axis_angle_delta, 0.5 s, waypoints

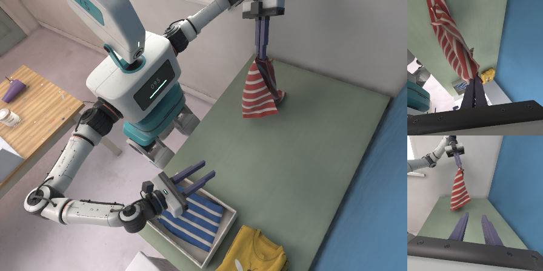R 493 -166 294, 24 92 -31, 97 -25 0, 39. L 455 248 399, 28 -58 -76, 94 0 34, 3. Base. Camera 770 -321 1004, -43 30 -85, 80 57 -20

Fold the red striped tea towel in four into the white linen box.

right position: 0.0 0.0 0.0
left position: 4.6 -5.0 8.3; rotation: -0.97 -0.10 0.24 8.3; gripper: 0.3
base: 0.0 0.0 0.0
